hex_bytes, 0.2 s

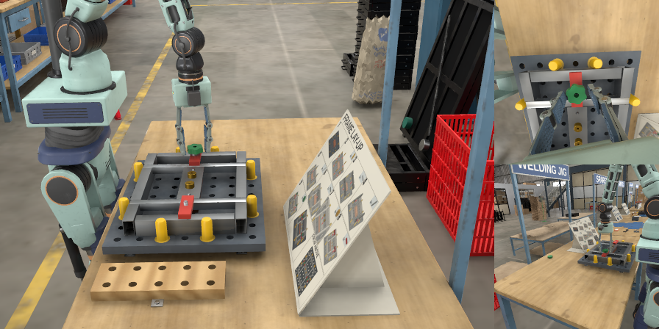R -152 581 1388, 0 100 0, 97 0 23, 53. Base. Camera 1523, -1 42 91, 100 2 0

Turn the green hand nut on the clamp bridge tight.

7FB7F77FF8037FC26B9E3800800800
